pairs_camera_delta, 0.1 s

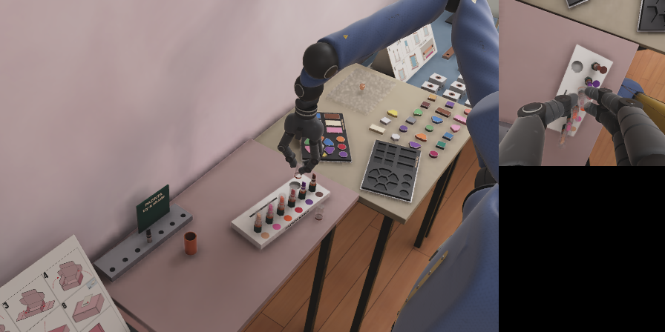R 146 -7 1606, -4 76 65, 91 29 -29, 8, tips 0 -16 176, 15 14 178, -15 15 178. Camera 1211, 4 -75 -66

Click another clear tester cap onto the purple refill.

position x=+17 y=+5 z=+2 rotation rx=-0.4 ry=-0.9 rz=-1.3 grip=-8 thumb thumb_x=+0 thumb_y=+23 thumb_z=-11 index index_x=+0 index_y=-19 index_z=-8 middle middle_x=+0 middle_y=-20 middle_z=-8
